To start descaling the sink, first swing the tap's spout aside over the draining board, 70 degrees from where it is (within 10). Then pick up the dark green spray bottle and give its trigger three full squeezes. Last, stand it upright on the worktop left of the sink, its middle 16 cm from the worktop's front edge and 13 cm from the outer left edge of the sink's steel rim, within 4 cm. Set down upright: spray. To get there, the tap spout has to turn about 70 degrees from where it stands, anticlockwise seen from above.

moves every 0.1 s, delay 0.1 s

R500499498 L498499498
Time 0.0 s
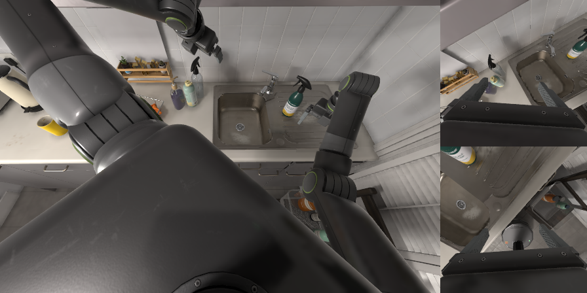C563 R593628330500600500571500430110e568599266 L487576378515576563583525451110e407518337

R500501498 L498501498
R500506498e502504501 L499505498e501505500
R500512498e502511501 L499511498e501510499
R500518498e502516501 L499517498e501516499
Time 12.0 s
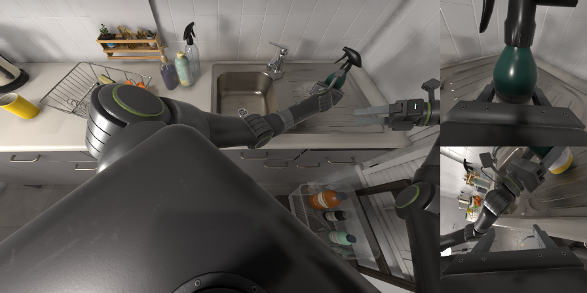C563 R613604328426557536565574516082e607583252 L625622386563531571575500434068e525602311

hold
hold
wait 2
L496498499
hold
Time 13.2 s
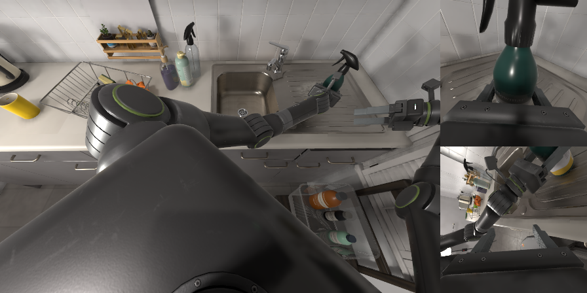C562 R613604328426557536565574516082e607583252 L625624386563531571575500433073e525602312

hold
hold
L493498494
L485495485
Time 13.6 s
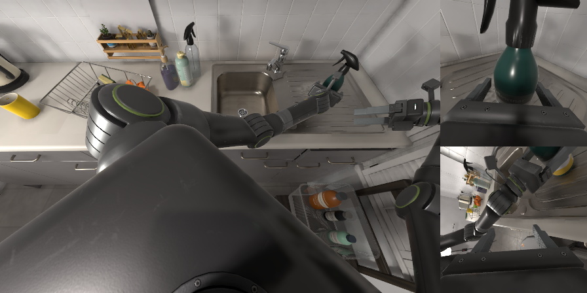C562 R613604328426557536565574516082e607583252 L625624386563531571575500434096e525602312

L475492476
L466489468
L460485476498499501500
L457478493494497502500
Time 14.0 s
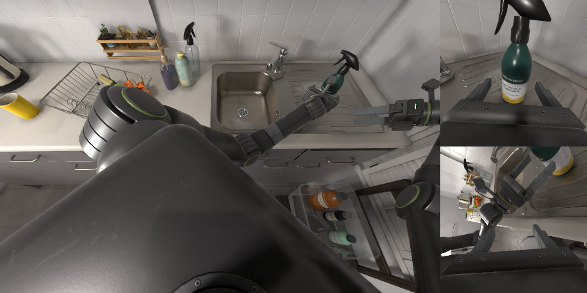C562 R613604328426557536565574516082e607583252 L613620375563532571575500434096e518614301

L459474511491497503460
L462474525489497504460
L464473532488496504460
L465471533488496504500
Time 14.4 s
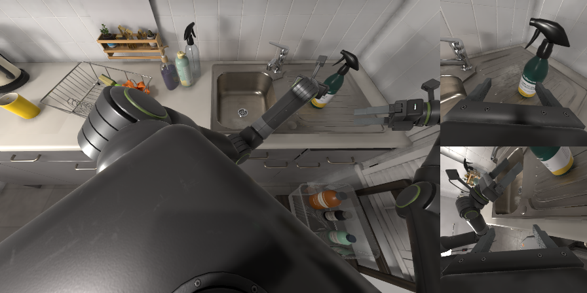C562 R614604328426557536565574516082e607583252 L597610381558545568578494437096e511618304

L464472532488496504500
L462474531487496504460
L460478529486496505460
L457483528485495505460
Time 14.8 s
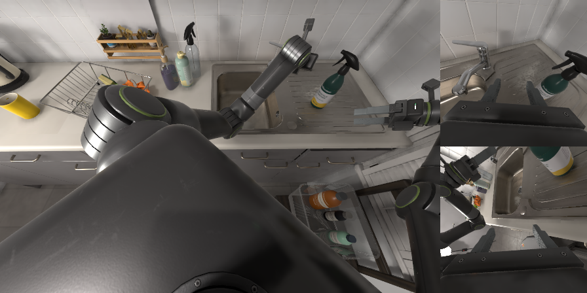C562 R614604328426557536565574516082e607583252 L581598395551560561582488444049e505610326

L453489527484495506460
L451494525483495506500
L451498521483495506500
L454500518484495506500
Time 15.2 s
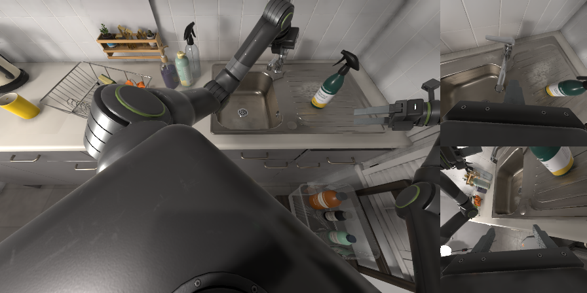C563 R614604328426557536565574516082e607583251 L560595407541578547587482454000e493598345

L461500515487496505500
L471500510490497503500
L483499505494498502500
hold
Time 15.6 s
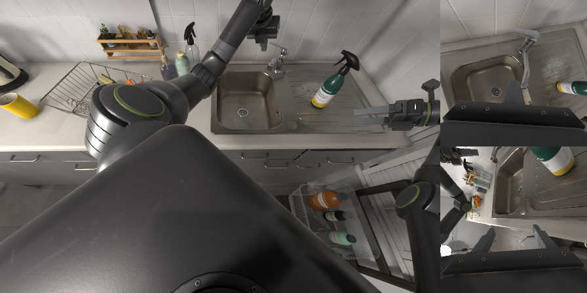C563 R614604328426557536565574516082e607583251 L545595413534588534591480463000e482589354

hold
hold
hold
hold
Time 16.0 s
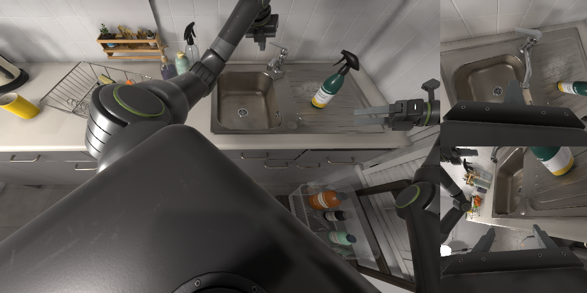C563 R614604328426557536565574516082e607583251 L545595414533588533591480463000e482588355

hold
L501500498
L502500498
hold
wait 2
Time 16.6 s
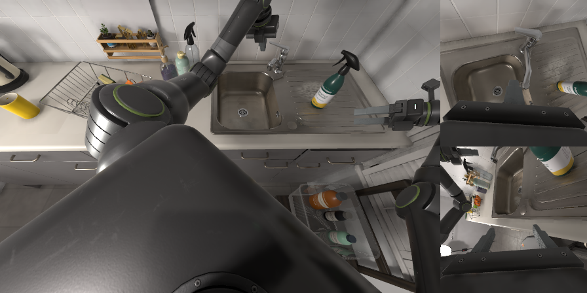C563 R614604328426557536565574516082e607583251 L545595414533588533591480463000e482588355

L503508501
L507519505
L510528509
L513531510
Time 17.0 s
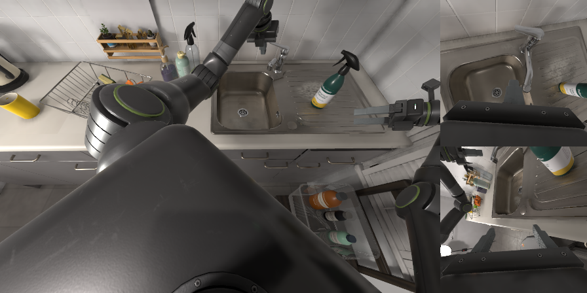C563 R614604328426557536565574516082e607583252 L547601416533588533591480463000e483590354

L517525503
L521515494
L523505485501501498500
L524500480501502496500
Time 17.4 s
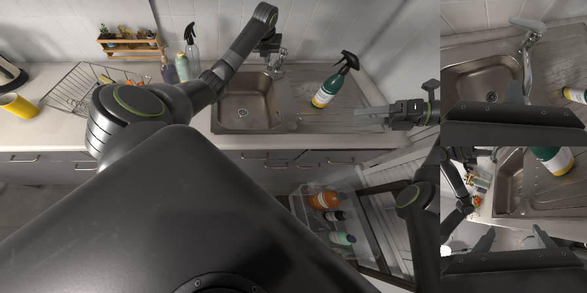C563 R614604328426557536565574516082e607583251 L556611416533588533591480463000e489592350

L526499479501502496500
L527500479500502496500
L528502481500502495500
L528503483501502495500
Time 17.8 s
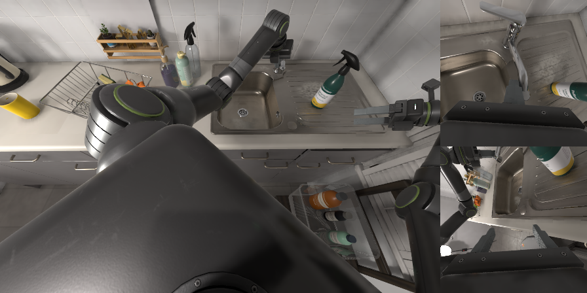C563 R614604328426557536565574516082e607583251 L567612408540586533588475460000e495596346

L530502488501502496500
L531501493501503496500
L532500498501503495500
L532499501500502495500
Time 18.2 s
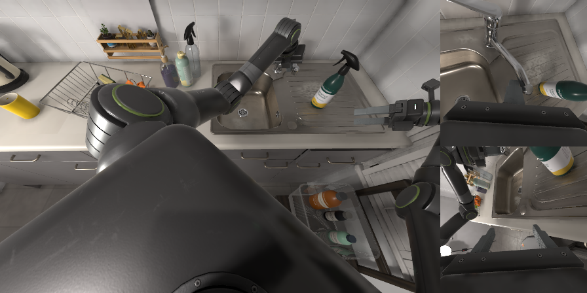C563 R614604328426557536565574516082e607583252 L581613405546583532585470456000e502596342

L530498504500502495500
L528498506501502495500
L524498507501502496500
L520498506501502497500
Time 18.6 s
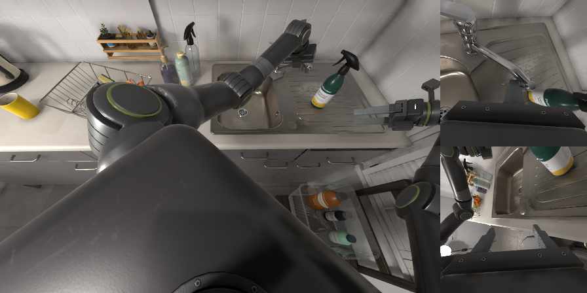C563 R613604328426557536565574516082e607583252 L594614407553579531581464454000e510588342

L517498505501501497500
L514498504501501497500
L508498501
hold
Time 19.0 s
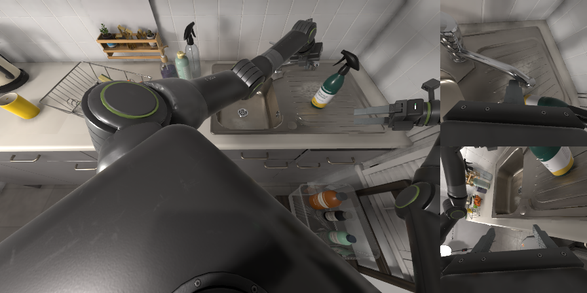C563 R613604328426557536565574516082e607583251 L602614410556577530579462452000e517578342

hold
hold
L489495491
L480492482501500500540
L481498471505501499540
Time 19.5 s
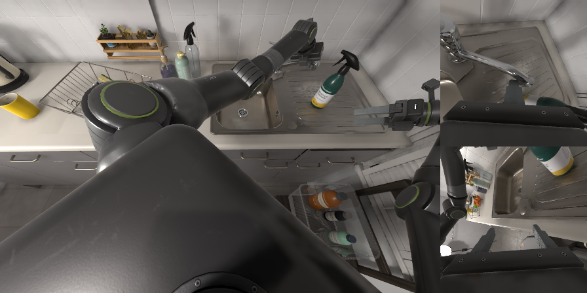C563 R613604328426557536565574516082e607583251 L601613409556577531579462452000e515580342

L489503461510502499540
L497509454513502499540
L503511450516502499540
L507511453517502499540
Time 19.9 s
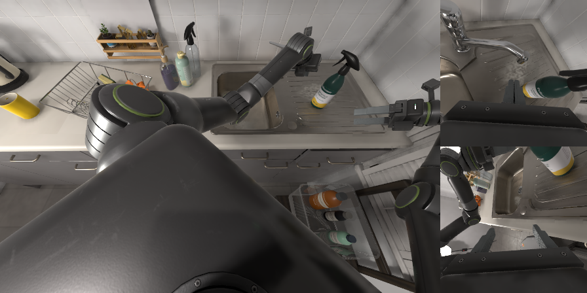C563 R614603328426557536565574516082e607583251 L596614394558571539577467445008e509602331

L511509459518502499540
L516506469519502498540
L521504478519502498540
L523501487518502499531
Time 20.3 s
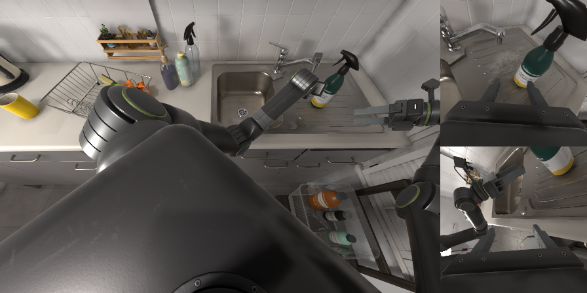C562 R613604328426557536565574516082e607583252 L601618377561557555575482436065e511616309

L523500492516502499500
L519499495513501498500
L513499496509501498500
L506498498505501499500
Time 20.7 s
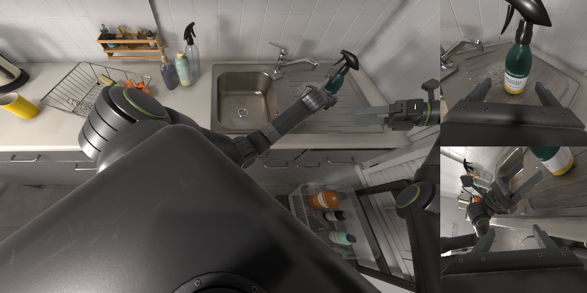C562 R614604328426557536565574516082e607583252 L611618373563541566573497432096e516616299

L501498499
hold
hold
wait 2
L497499501
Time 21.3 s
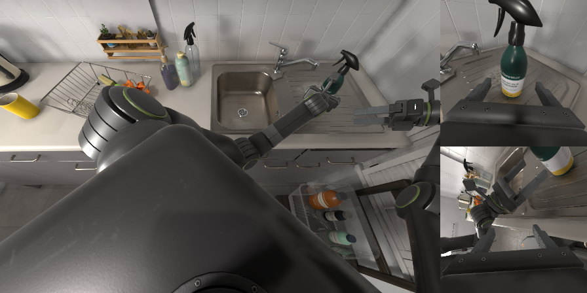C562 R614604328426557536565574516082e607583252 L613618372564538567572500431096e517616298

hold
hold
hold
L504503505502500499500
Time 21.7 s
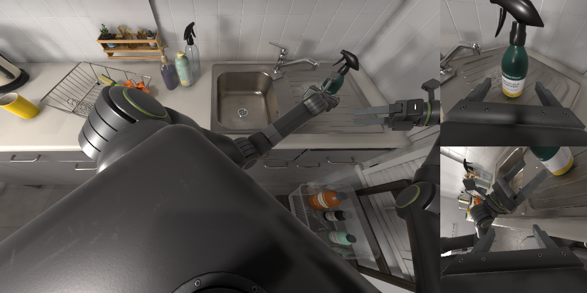C562 R614604328426557536565574516082e607583252 L613618373564538567572500431096e516616299

L510507511503500498500
L514509516503500497500
L516509518503500497500
L516507518502500498500
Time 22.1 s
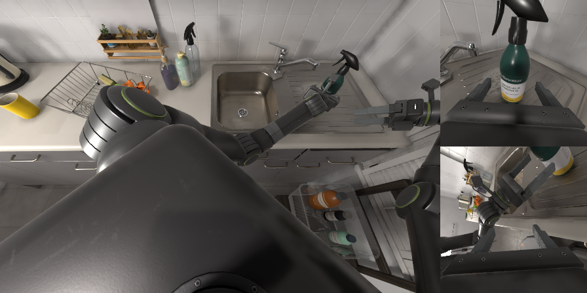C562 R614604328426557536565574516082e607583252 L617621377565533568572500431096e518613303

L514503516
L510501513
L507500508500500500462
L503499504
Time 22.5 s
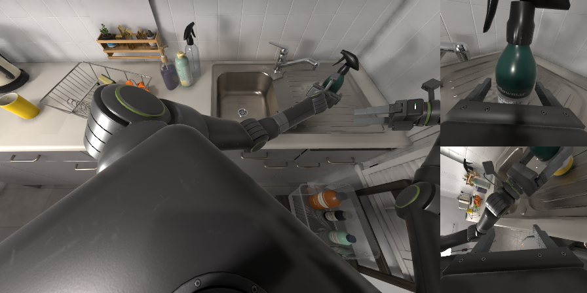C562 R613604328426557536565574516082e607583252 L624624384565531569573500431096e523605311

L500498502
L498499500
hold
hold
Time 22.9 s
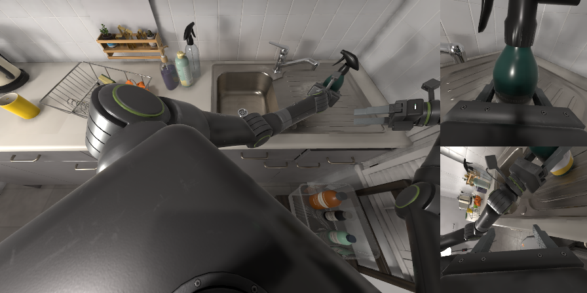C562 R613604328426557536565574516082e607583252 L626624386565531569573500431068e525602313

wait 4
L497498498
hold
L497498498
hold
hold
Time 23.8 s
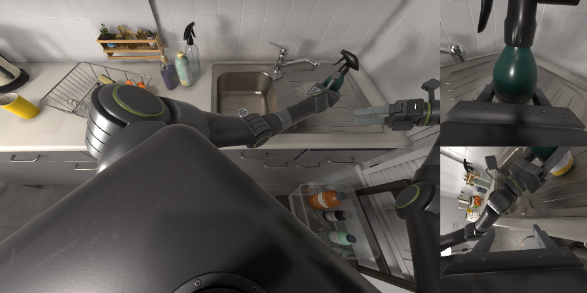C562 R613604328426557536565574516082e607583252 L625624386565531569573500431068e525602312

L495487497
L492474495499500499500
L484462493496500498500
L474460491493499499500
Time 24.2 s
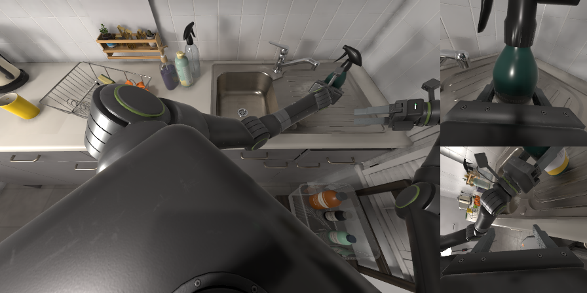C563 R613604328426557536565574516082e606583251 L623618384565532568573499431068e523604311

L464463489489501498500
L459468488486503497500
L458473486485506496500
L460475484486509495500
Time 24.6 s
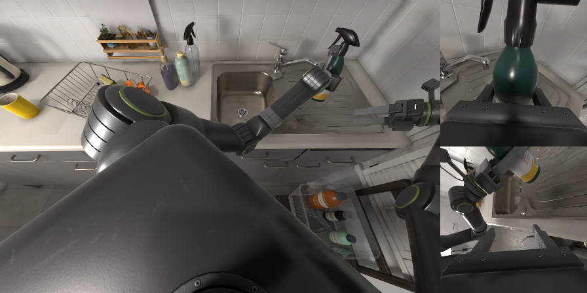C562 R613604328426557536565574516082e607583252 L608604379568542559570484431068e516612310

L460476481487512495500
R496498499501500500500 L460477479488513495500
R488493502502498502500 L460478477490514495500
R477488506504496504500 L459481475490515496500
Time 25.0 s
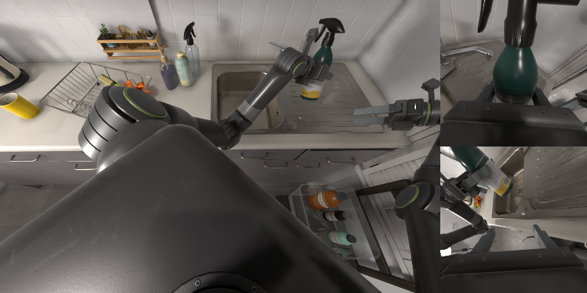C563 R613603328426556537565574517082e607583251 L591595371580547537555465424068e503617318

R465482511507494505500 L457484474490515498500
R457478515508492507500 L455487472489514499500
R453475517509492508500 L454491469488514499500
R452474516509492508500 L455495467488514499500
